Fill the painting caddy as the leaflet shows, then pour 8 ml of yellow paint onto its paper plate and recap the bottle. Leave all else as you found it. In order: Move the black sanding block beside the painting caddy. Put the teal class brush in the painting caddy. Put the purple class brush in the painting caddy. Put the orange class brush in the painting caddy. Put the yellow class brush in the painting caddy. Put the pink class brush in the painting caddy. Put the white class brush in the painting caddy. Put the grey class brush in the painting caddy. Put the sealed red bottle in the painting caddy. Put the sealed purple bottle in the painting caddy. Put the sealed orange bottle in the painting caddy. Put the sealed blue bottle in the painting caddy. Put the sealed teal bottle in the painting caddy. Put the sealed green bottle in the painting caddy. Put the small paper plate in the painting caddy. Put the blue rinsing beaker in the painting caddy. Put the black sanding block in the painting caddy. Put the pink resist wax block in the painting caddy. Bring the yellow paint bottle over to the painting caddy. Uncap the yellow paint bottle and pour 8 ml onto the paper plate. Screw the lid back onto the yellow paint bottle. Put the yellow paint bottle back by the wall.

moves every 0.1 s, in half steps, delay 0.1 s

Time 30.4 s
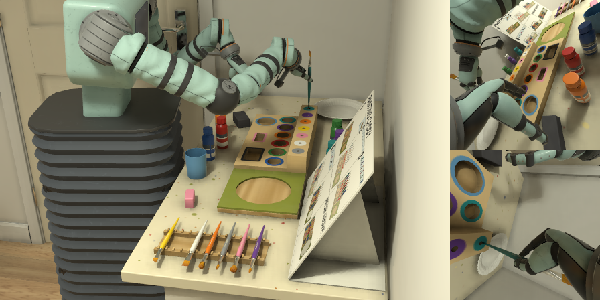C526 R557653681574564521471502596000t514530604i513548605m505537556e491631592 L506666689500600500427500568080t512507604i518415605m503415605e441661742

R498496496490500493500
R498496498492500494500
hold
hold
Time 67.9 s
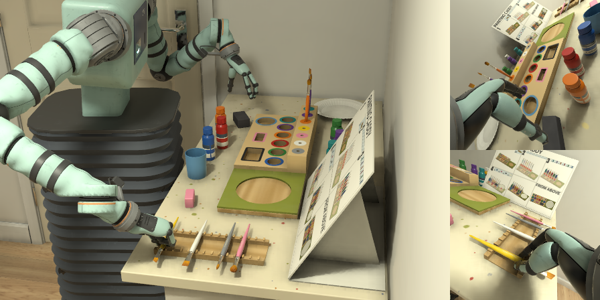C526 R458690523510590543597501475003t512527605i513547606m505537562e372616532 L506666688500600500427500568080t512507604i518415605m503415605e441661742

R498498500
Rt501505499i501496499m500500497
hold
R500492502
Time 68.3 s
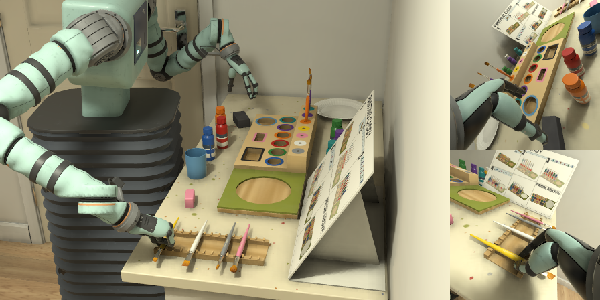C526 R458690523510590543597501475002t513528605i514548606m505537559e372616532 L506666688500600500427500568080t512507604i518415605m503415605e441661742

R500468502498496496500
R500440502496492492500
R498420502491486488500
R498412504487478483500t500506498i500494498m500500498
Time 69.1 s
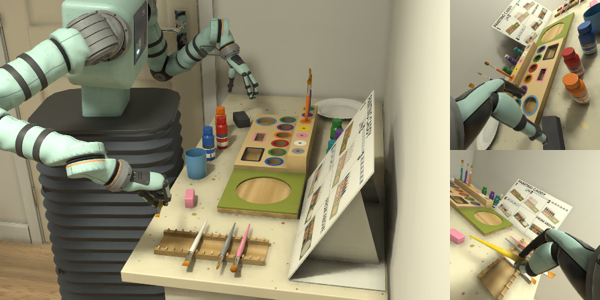C526 R459662523519592533598480499002t513528604i513548606m505537556e365613539 L506666688500600500427500568080t512507604i518415605m503415605e441661742

R522428537485474479500
R535442552487474479500
R544462564487474479500
R548480571487474477500
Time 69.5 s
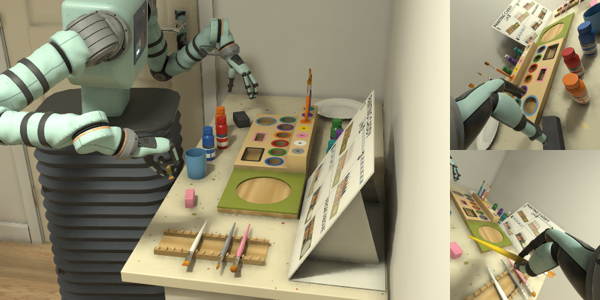C526 R465648532528592527592466521002t513528604i514547606m505537556e365618541 L506666688500600500427500568080t512507604i518415605m503415605e441661742

R550492573487474477500
R550496573485474477500
R550496573485474479500e539534486
R550496573485474479500e543530482
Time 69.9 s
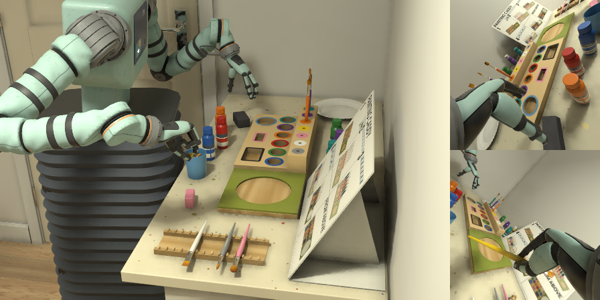C526 R477647548539589523578455543002t513528604i514547606m505537556e371627539 L506666688500600500427500568080t512507604i518415605m503415605e441661742

R550498571485476479500e549534483
R550498571487476479500
R550496573487474477500
R550498573485474477500
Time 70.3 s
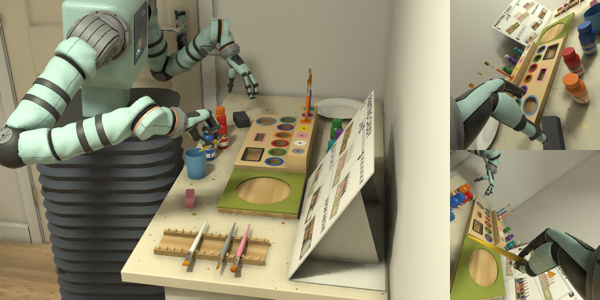C526 R488646563549585521561450562002t513528604i514547606m505537556e382634535 L506666688500600500427500568080t512507604i518415605m503415605e441661742

R548498571485474479500
R548498571485474479500
R550498573485474479500e582538501
R550498573485474479500e585538509
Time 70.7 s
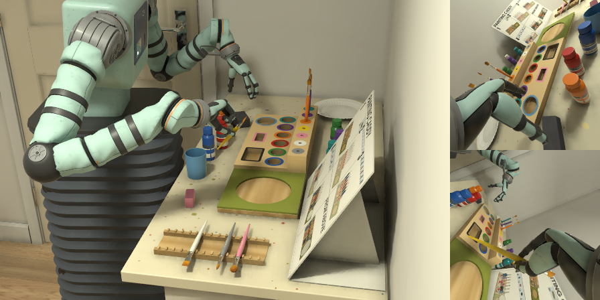C526 R500646579558578522539450578002t513528604i514547606m505537556e398642533 L506666688500600500427500568080t512507604i518415605m503415605e441661742

R548498571485476479500e585532511
R548498569485476479500t502506498e585528513
R548498571485474479500e587524519
R550498571485474479500e589520523
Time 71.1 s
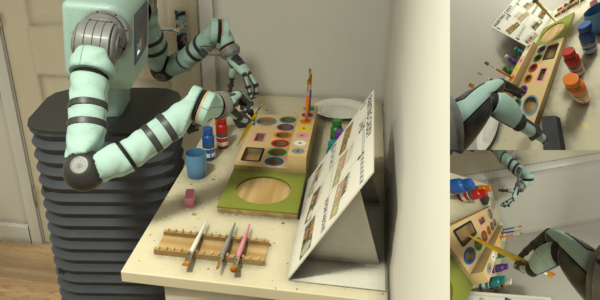C526 R512646594566571525515456588002t513528604i514547606m505537556e417649535 L506666688500600500427500568080t512507604i518415605m503415605e441661742

R550498571485474479500e588516527
R550500571485474479500
R550498569485474479500
R548498569485476479500
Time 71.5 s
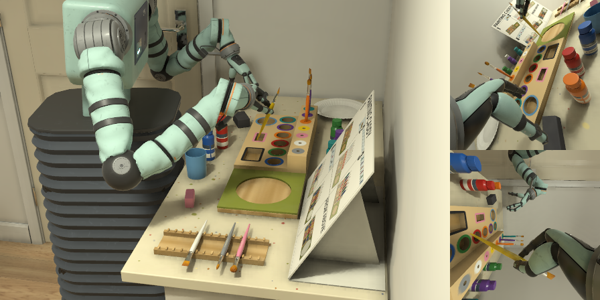C526 R524646610571563530490466594002t514528604i514547606m505537556e437653541 L506666689500600500427500568080t512507604i518415605m503415605e441661742

R548498569485476477500
R550500569485474477500e579496548
R550500571485474479500e577492552
R550500571485476479500e575486552
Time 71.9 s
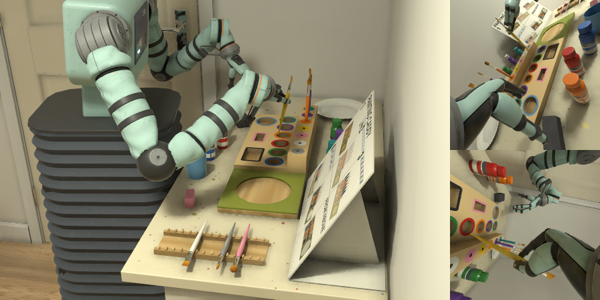C526 R536646626575555538467481593002t514528604i514547606m505537556e454652549 L506666689500600500427500568080t512507604i518415605m503415605e441661742

R550502569485476479500e571482554
R548506565485476481500e563480557
R537514552489482487500
R524520537494492492500
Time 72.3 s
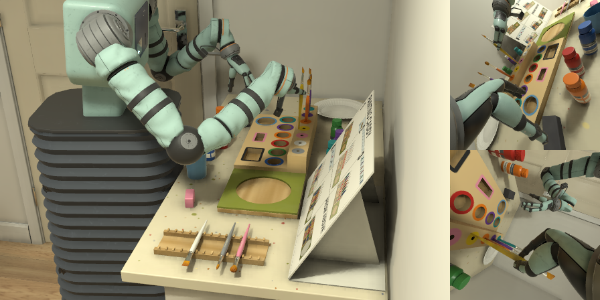C526 R547647641575548546449497586002t514528604i514547606m505537556e470649561 L506666689500600500427500568080t512507604i518415605m503415605e441661742

R509516518496498496500
hold
R498500498500500500500t500504500i500496499
Rt500504499
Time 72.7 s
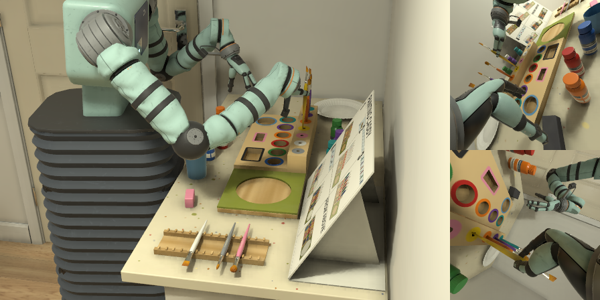C526 R549650645575547547447500585001t514528604i514547606m505537556e473648566 L506666689500600500427500568080t512507604i518415605m503415605e441661742

Rm500500501
R498496500
R498490498498500498500
R496484498498500496500
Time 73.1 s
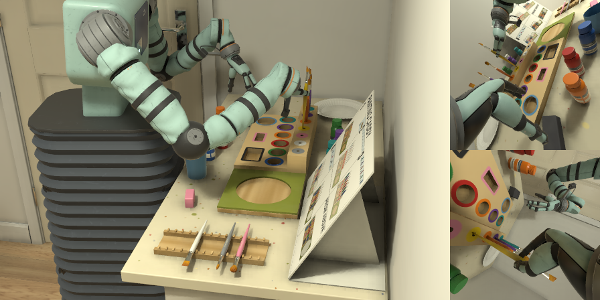C526 R549650645575547546447500585002t513528604i513548606m505537557e473648566 L506666689500600500427500568080t512507604i518415605m503415605e441661742

R496488498498500496500
hold
R498496498
hold
hold
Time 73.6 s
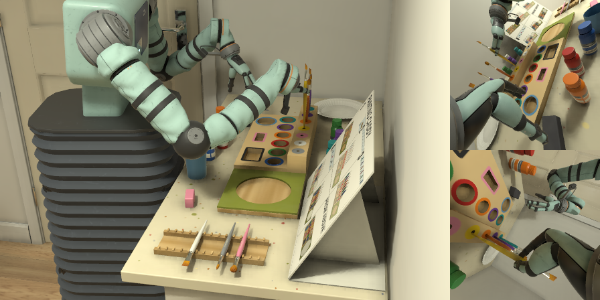C526 R549649644576546546447503585002t513528604i513548606m505537557e473647565 L506666689500600500427500568080t512507604i518415605m503415605e441661742

hold
hold
R496498498
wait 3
R498500500502500502500
R496504500
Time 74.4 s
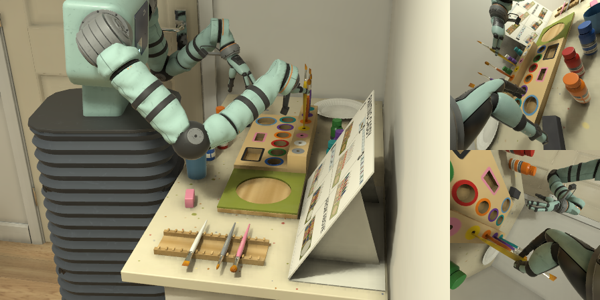C526 R549649644576546546447502585002t513528604i513548606m505537557e473648565 L506666689500600500427500568080t512507604i518415605m503415605e441661742

R496506500500500502500
R498504500
hold
hold
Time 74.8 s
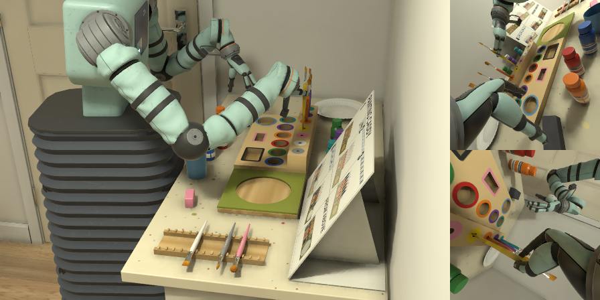C526 R549650644575547546447501585002t513528604i513548606m505537557e473648565 L506666689500600500427500568080t512507604i518415605m503415605e441661742

R498508500
R498518500
R498522498
R498524498
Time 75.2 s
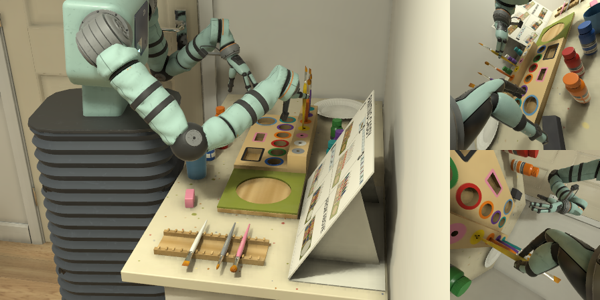C526 R549653644575547546447501585001t513528604i513548606m505537557e472649566 L506666689500600500427500568080t512507604i518415605m503415605e441661742

R498528500
R498530500
R498530498
R498528498
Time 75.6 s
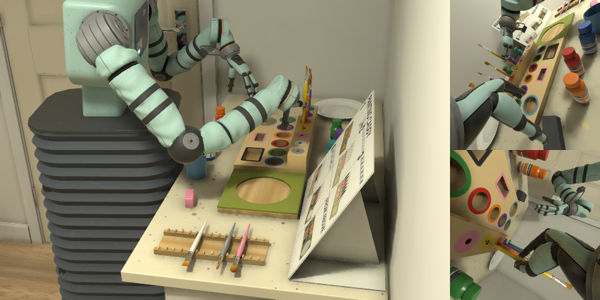C526 R549660644575547546447501585000t513529604i513547606m505537557e470651567 L506666689500600500427500568080t512507604i518415605m503415605e441661742

R498516500
hold
hold
hold
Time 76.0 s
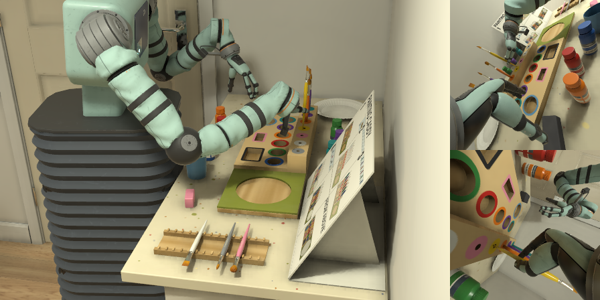C526 R549663644575547546447501585000t513530604i514546605m505537557e469652568 L506666689500600500427500568080t512507604i518415605m503415605e441661742

R498490498
R498486498500502498500
R498490500504506496500
R496496500510510495500
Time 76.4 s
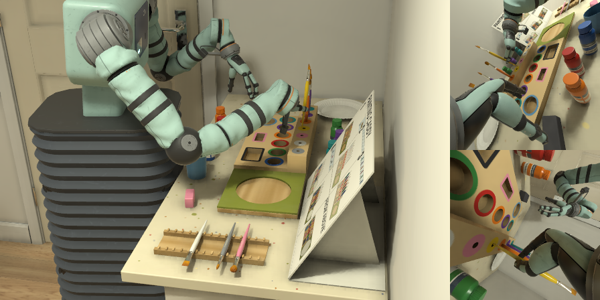C526 R549662644576547545448501586000t513530604i514546605m505537557e469652568 L506666689500600500427500568080t512507604i518415605m503415605e441661742

R496496500512514493500
R496496500510516493500
R496498500510514493500
R498498502512514493500
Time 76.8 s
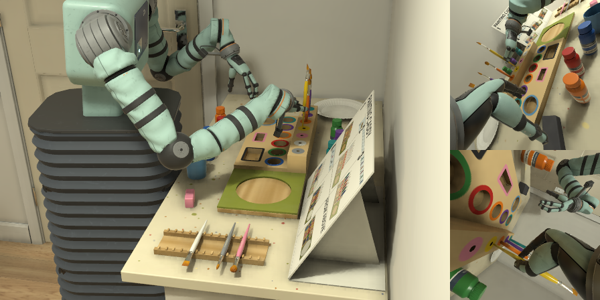C526 R549662644582540540457497590000t513530604i514546605m505537557e463656569 L506666689500600500427500568080t512507604i518415605m503415605e441661742

R498498502512514493500
R496498502510512495500
hold
R498498498502502498500
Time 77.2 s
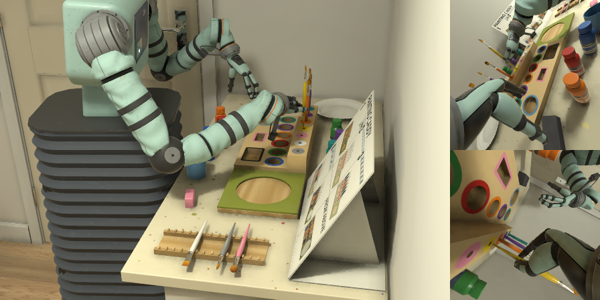C526 R549662645587534535465491593000t513530604i514546605m505537557e458660573 L506666689500600500427500568080t512507604i518415605m503415605e441661742

hold
hold
R500496500496500498500
R500496500494500498500
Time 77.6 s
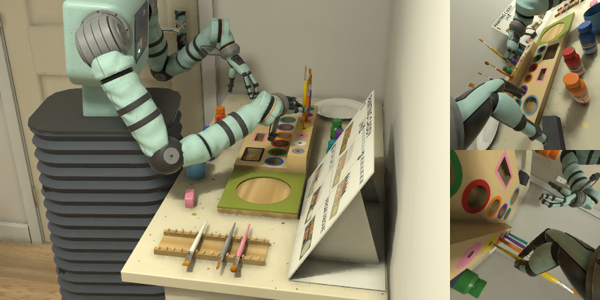C526 R549662644588533535466492594000t513530604i514546605m505537557e457661573 L506666689500600500427500568080t512507604i518415605m503415605e441661742

R498498500496500498500
hold
hold
hold
R498500498
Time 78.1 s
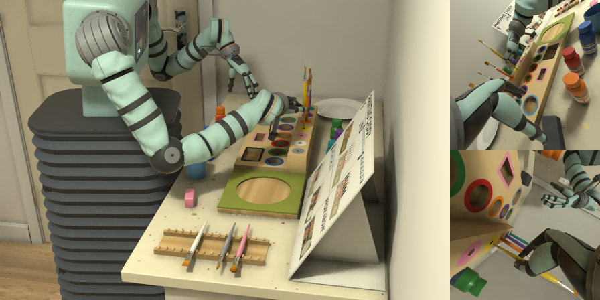C526 R549662645588533534466494594000t513530604i514546605m505537557e458660573 L506666689500600500427500568080t512507604i518415605m503415605e441661742

R498504498
R498506500498500502500
R498506500e498504508
R498502500500500500500
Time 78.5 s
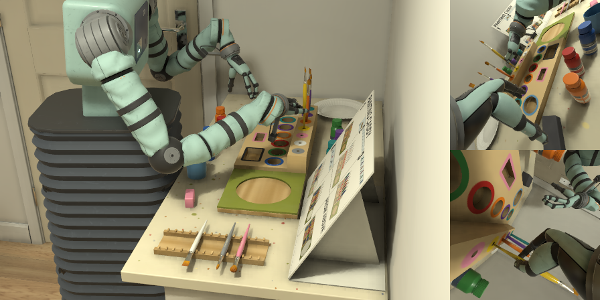C526 R549663645588534534466495594000t513530604i514546605m505537557e458660573 L506666689500600500427500568080t512507604i518415605m503415605e441661742

hold
R498496498
hold
R498498498
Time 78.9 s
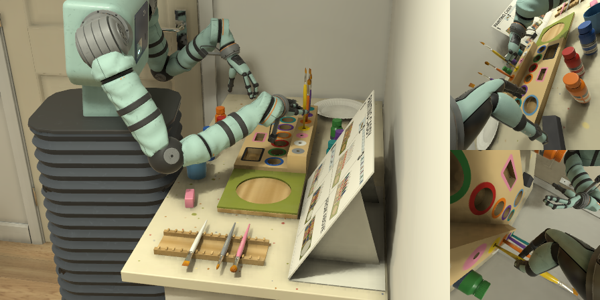C526 R549664645588534534466495594000t513530604i514546605m505537557e457661574 L506666689500600500427500568080t512507604i518415605m503415605e441661742

R498508498
R498518500
R498524500
R498526498
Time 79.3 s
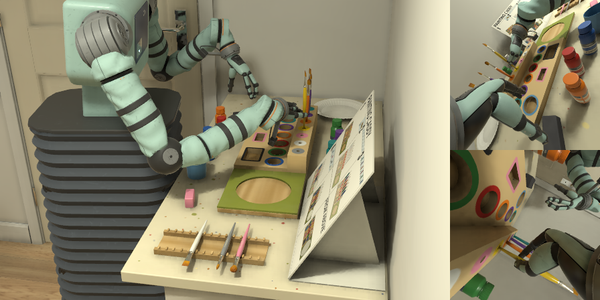C526 R549667645588534534466495594000t513530604i514546605m505537557e457661574 L506666689500600500427500568080t512507604i518415605m503415605e441661742

R498528498
R498526500
R496514500
R498504500
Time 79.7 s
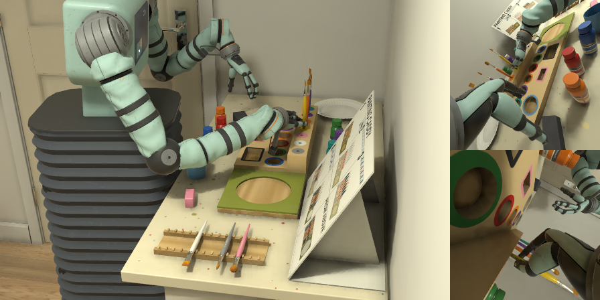C526 R549673645588534534466495594000t513530604i514546605m505537557e455662575 L506666689500600500427500568080t512507604i518415605m503415605e441661742

R498498500
hold
Rt500501500
R498498498i500499500
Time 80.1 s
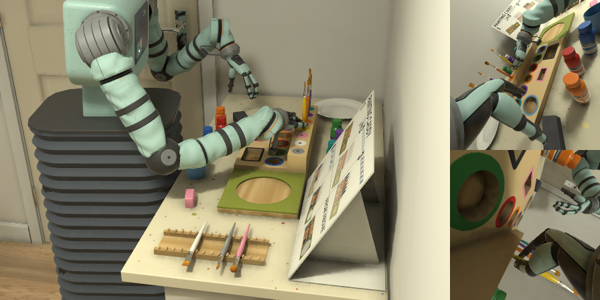C526 R549674645588534534466495594000t513530604i514546605m505537557e455662575 L506666689500600500427500568080t512507604i518415605m503415605e441661742

Rt500499500i500501500
Rt500499500i500502500
Rt500498500i500502500
R498494500t500497500i499503500
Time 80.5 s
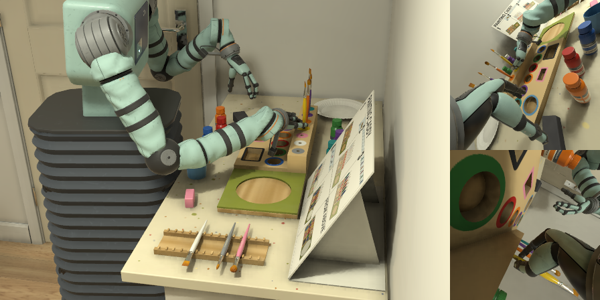C526 R549674645588534534466495594001t513528604i514547606m505537557e455662575 L506666689500600500427500568080t512507604i518415605m503415605e441661742

R494492496t500494500i499507500m500500501
R475488477i499508500m500500502
R456484458502502502500t500499501i500504500
R455484444508510508500t500500501i500503500m500500502
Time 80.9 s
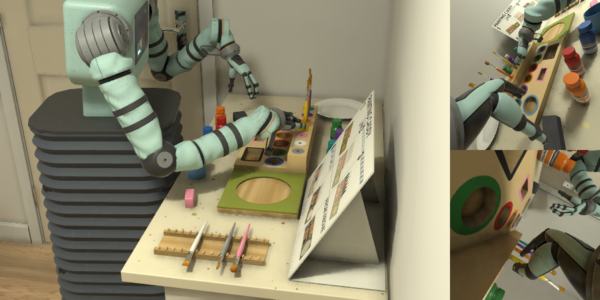C526 R545672641588534534466494594010t513523604i513554605m505537558e453663573 L506666689500600500427500568080t512507604i518415605m503415605e441661742

R462488436515520515500m500500502e441512475
R470492434517526519500m500500502e439512483
R474494433517526521500m500500502e443508485
R476496433517526521500e447506487
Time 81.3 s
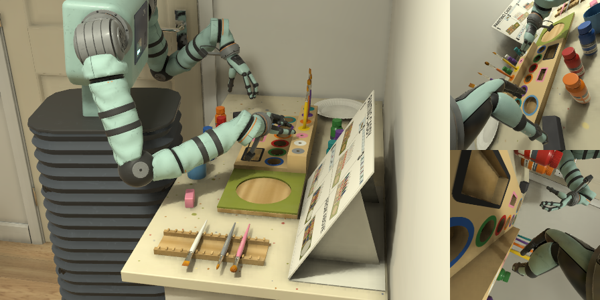C526 R537671627587542524483481597010t513523605i513556605m505537561e440665567 L506666689500600500427500568080t512507604i518415605m503415605e441661742

R476496431517526521500m500500501e447506489
R476496431517526521500m500500501
R476496431517528519500
R478494431517528519500
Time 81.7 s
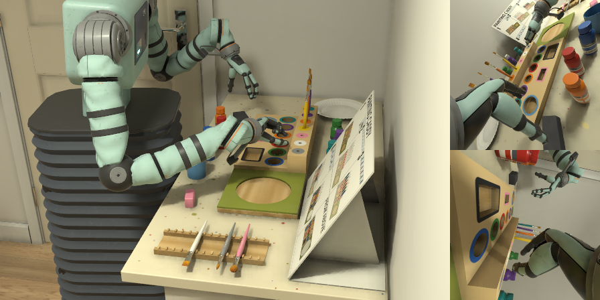C526 R532671612583554513506467594011t513523605i513556606m505537562e429666564 L506666689500600500427500568080t512507604i518415605m503415605e441661742

R478494431517526521500e460500498
R478496431517526521500
R478498433517526519500
R478496433515526519500
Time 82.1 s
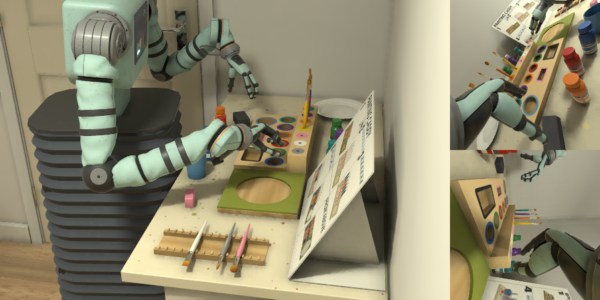C526 R527671596576565505530458585011t513523605i513556606m505537562e419666563 L506666689500600500427500568080t512507604i518415605m503415605e441661742

R478496431515528521500e472498500
R478496431517528521500e476498501
R478496431517526521500e480496495
R478496431515526521500
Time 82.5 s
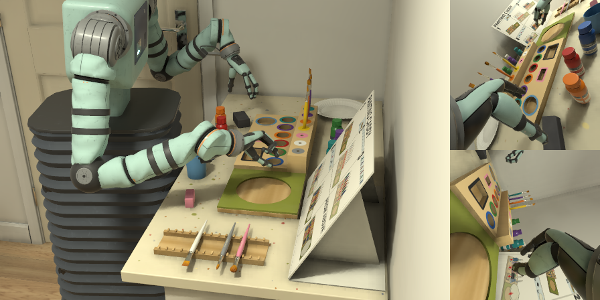C526 R522671581565576500554454571011t513523605i513556606m505537562e413665561 L506666689500600500427500568080t512507604i518415605m503415605e441661742

R478496431515526519500
R480496431517526519500
R478496431517528521500e489492485
R478496429515528521500e493490482
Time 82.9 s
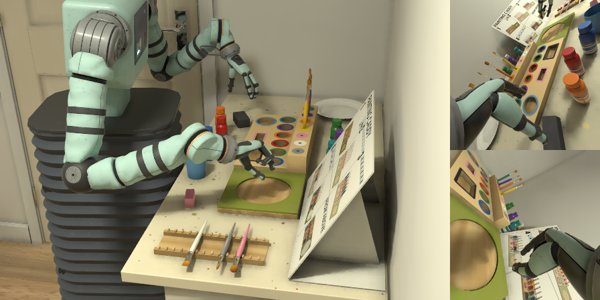C526 R517671565552586500573456552011t513523605i513556606m505537562e409663558 L506666689500600500427500568080t512507604i518415605m503415605e441661742

R478494429515526521500e495488476
R478494431517526521500
R478496431517526521500
R478498429515526521500
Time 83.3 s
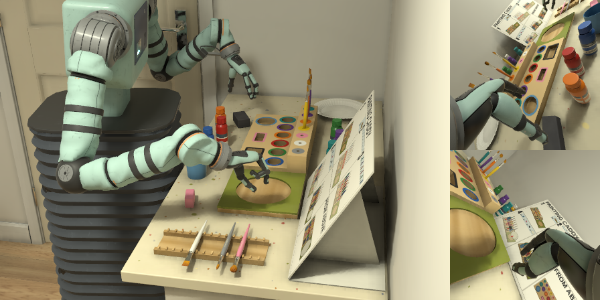C526 R512671550537593503588464530011t513523605i513556606m505537562e408660552 L506666689500600500427500568080t512507604i518415605m503415605e441661742

R478496429515528519500
R478496429515528519500e500480470
R480498429515526521500e504478470
R480504431517526521500e504476470
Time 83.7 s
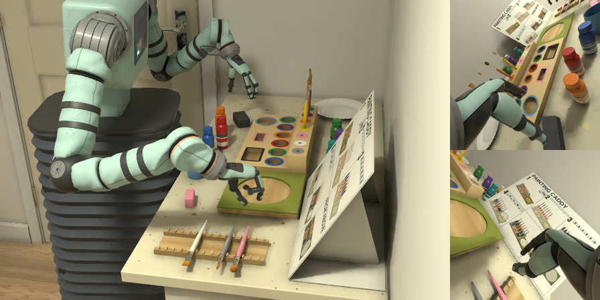C526 R506671534523597509597476507011t513523605i513556606m505537562e406656545 L506666688500600500427500568080t512507604i518415605m503415605e441661742

R478512433517526521500e504478472
R481526439515526521500
R485538451513526521500
R490544470511520515500
